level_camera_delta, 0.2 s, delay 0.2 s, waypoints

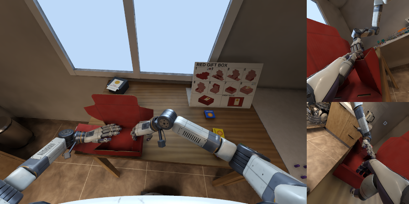R -61 651 288, -8 100 1, -99 -8 7, 49, tips 15 16 125, 21 81 125, 4 80 126, -13 79 122, -28 81 110. L -238 695 288, 68 73 -3, -71 65 -26, 28, tips 50 -105 74, 27 -143 97, 4 -154 102, -17 -145 98, -40 -124 83. Base. Head 0 50. Camera 709, 0 76 64, 100 0 0

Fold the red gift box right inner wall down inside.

R496510500500500499493t500507500i500501500m500498500r500500500l500495500 L501503500499501500501t501500500i500500499m500501501r500500500l499503503 B500500500
